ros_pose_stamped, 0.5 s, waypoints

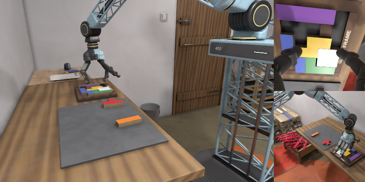R 678 -461 77, -2 2 -100, -100 7 2, 74, tips 0 -49 175, 30 122 159, 0 48 178, -30 125 157. Camera 989 606 357, -45 -84 -31, -88 48 -2
pose: {position: {x: 0.6784, y: -0.4614, z: 0.0770}, orientation: {x: 0.683, y: -0.730, z: -0.013, w: 0.003}}
gripper: {position: 0.0738}
thumb: {thumb_x: 0.0000, thumb_y: -0.0494, thumb_z: 0.1755}
index: {index_x: 0.0303, index_y: 0.1221, index_z: 0.1593}
middle: {middle_x: 0.0000, middle_y: 0.0476, middle_z: 0.1776}
ring: {ring_x: -0.0303, ring_y: 0.1245, ring_z: 0.1571}

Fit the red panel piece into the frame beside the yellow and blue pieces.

pose: {position: {x: 0.6804, y: -0.4048, z: 0.0874}, orientation: {x: 0.882, y: -0.470, z: -0.014, w: 0.007}}
gripper: {position: 0.1078}
thumb: {thumb_x: 0.0000, thumb_y: -0.0668, thumb_z: 0.1756}
index: {index_x: 0.0303, index_y: 0.1259, index_z: 0.1555}
middle: {middle_x: 0.0000, middle_y: 0.0644, middle_z: 0.1777}
ring: {ring_x: -0.0303, ring_y: 0.1244, ring_z: 0.1572}
